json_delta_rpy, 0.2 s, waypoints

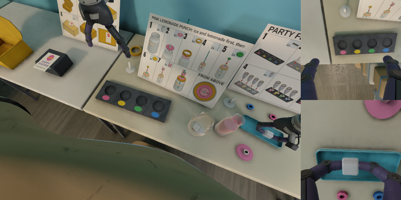R 384 -386 18, 0 0 -100, 20 98 0, 22, tips 0 -21 129, 0 18 130. L 371 293 269, 0 0 -100, 0 -100 0, 126, tips 0 75 146, 0 -74 147. Base. Camera 82 23 583, 44 17 -88, 37 -93 0

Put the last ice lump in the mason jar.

{"right": {"position": {"x": -3.0, "y": 11.4, "z": 37.1}, "rotation": {"roll": -0.1, "pitch": 0.3, "yaw": 0.2}, "grip": 0.06, "thumb": {"thumb_x": 0.0, "thumb_y": 12.9, "thumb_z": -6.6}, "index": {"index_x": 0.0, "index_y": -20.8, "index_z": -11.6}}, "left": {"position": {"x": -0.3, "y": 0.6, "z": -0.2}, "rotation": {"roll": -0.1, "pitch": 0.0, "yaw": 0.0}}, "base": {"forward": 0.0, "left": 0.5, "turn_left": 0.0}}
